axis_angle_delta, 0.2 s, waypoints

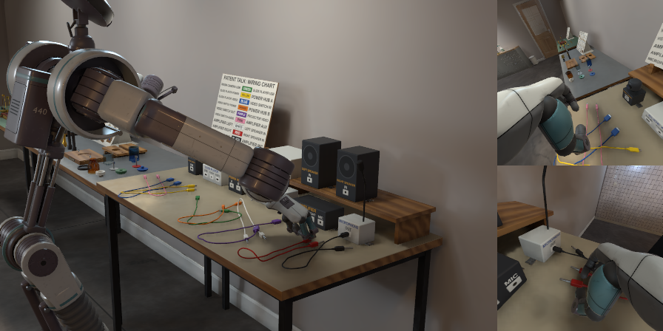R 680 -296 819, 37 3 -93, 7 -100 0, 13, tips 24 35 133, 26 82 136, 9 54 92. L 572 511 1036, 25 0 -97, 0 -100 0, 20, tips 24 -30 134, 25 -87 135, 8 -54 93. Base. Camera -589 -1731 1571, 57 78 -26, 81 -59 0

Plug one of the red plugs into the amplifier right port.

right position: -0.1 0.1 0.0; gripper: 1.3; thumb: 0.0 0.0 0.0; index: 0.0 0.1 0.0; middle: 0.0 0.0 0.0
left position: 0.0 0.0 0.0; thumb: 0.0 0.0 0.0; index: 0.0 0.0 0.0; middle: 0.0 0.0 0.0
base: 0.0 0.0 0.0
